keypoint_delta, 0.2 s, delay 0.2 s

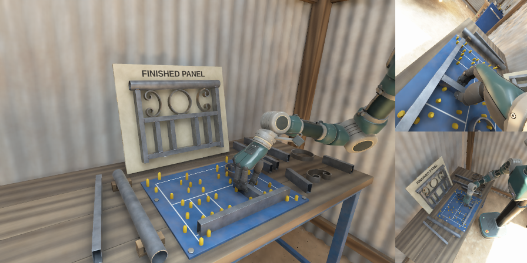R 167 361 588, -1 100 1, -85 0 -53, 13, tips 15 32 125, 24 60 125, 7 60 126, -10 43 56, -22 42 51. Base. Camera 400, 1 30 95, 100 -3 0

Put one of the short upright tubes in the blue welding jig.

R500500500506500505494500497t500496500i500504500m500504500r500500500l500500500 B500500500
